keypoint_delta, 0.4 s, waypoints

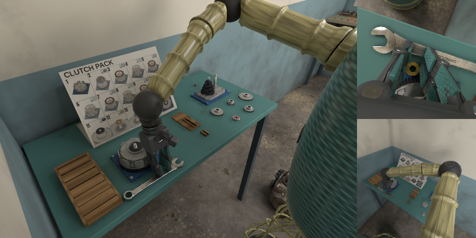R -63 570 489, 11 99 -11, -74 1 -67, 24. Base. Camera 597, 0 60 80, 100 1 0

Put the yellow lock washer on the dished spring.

R490440520498497457502493477 B500500500
